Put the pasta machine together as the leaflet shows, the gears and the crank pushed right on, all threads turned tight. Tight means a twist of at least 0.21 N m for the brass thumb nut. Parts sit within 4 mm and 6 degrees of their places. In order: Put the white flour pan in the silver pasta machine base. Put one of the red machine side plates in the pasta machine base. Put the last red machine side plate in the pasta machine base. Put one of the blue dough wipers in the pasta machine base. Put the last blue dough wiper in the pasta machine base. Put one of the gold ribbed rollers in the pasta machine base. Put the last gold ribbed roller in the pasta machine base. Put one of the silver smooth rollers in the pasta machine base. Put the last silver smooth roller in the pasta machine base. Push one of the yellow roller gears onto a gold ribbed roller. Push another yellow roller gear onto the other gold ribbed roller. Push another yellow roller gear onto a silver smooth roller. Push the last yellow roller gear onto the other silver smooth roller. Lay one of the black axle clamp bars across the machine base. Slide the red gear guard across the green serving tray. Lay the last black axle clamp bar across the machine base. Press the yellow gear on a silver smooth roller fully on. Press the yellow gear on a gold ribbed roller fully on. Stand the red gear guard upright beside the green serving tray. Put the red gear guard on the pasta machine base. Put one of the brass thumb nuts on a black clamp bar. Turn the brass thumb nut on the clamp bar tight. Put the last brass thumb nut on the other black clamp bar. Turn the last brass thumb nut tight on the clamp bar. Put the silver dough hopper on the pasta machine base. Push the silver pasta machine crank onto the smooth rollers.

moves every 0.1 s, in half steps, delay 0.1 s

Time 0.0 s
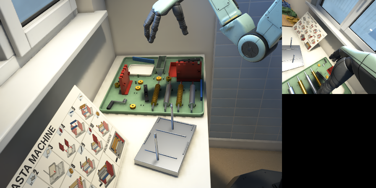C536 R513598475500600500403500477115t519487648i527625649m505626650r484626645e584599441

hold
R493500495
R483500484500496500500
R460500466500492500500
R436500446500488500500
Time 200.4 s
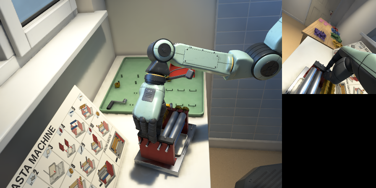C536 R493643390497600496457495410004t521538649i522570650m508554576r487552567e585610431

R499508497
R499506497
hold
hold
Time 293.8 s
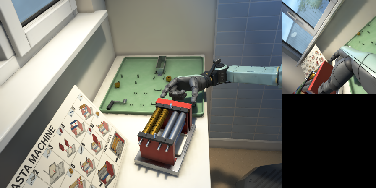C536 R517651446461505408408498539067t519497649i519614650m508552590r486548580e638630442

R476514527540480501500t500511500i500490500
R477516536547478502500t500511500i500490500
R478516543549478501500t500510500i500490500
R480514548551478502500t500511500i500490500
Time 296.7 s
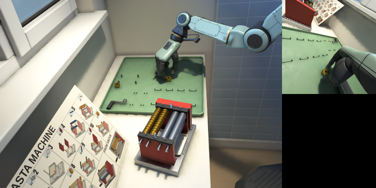C536 R514668516500600500413500451018t519531649i520582650m508553589r486548580e601611478

R500518500t500507500
R499504502t500506500i501495500
Rt500502499i500497499
Rt501507498i501492498m500500498r500501498
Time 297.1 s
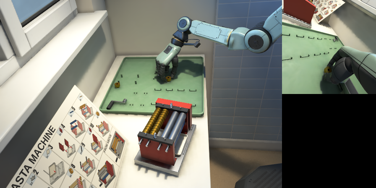C536 R514672516499600500412499453010t519536649i521579651m508553589r486548580e602611477

Rt501512496i501487496m500500496r500500496
Rt501515496i502486496
Rm500500496r500500496
R500494500t502514496m500500496r500500497
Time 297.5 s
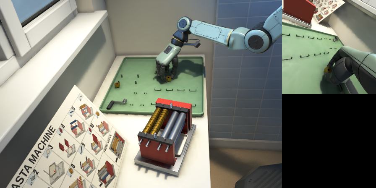C536 R514672516499600501412499453009t519537649i521577650m508553586r486548576e602611477

R500486500m500500496r500500497
R500470500m500500496r500501497
R500458500
R500460500m500500496r500501497
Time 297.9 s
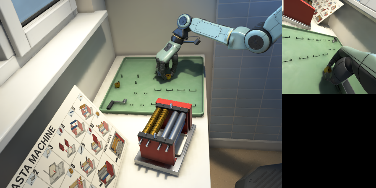C536 R514668516499600501412499453008t519538649i521577650m508553581r486549572e602612477

R500470500
R500484500m500500497r500501497
R500494500m500501498
hold
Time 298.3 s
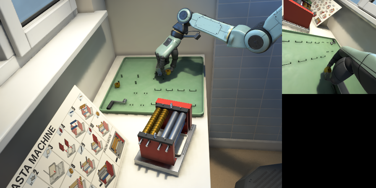C536 R514662516499600501412499453008t519538649i521577650m508553577r486550569e602611477

Rm500501499r500502499
R501500498
R497494486
R495488470
R491476442500502500500
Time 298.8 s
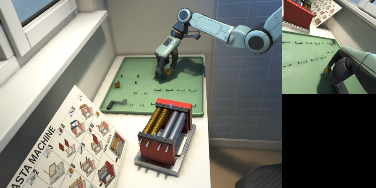C536 R513661514499600501412499453009t519538649i521577650m508554576r486552568e602612476

R486466414
R482458395500504500500
R482456387498504499500
R483456383498504499500
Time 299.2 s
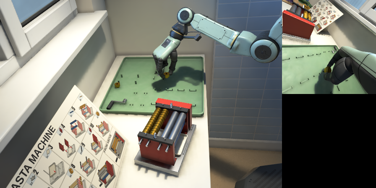C536 R510653494499600501411500455009t519538648i521577650m508554576r486552568e604617467

R482456385
R481454384497502501500
R481454384497504501500
R480454386
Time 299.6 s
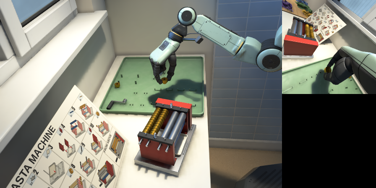C536 R506643468499600500410499457009t519538648i521577650m508554576r486552568e605620456

R481456384498502499500
R481460382498504499500
R481468382
R480476379499502502500
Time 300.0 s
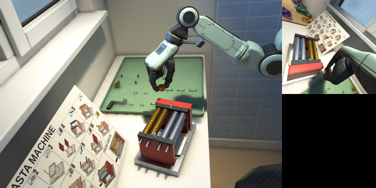C536 R502634442499600500408499460009t519538648i521577650m508554576r486552568e602620446

R480484375499504502500
R479490372497504501500
R479494372497504501500
R480496379
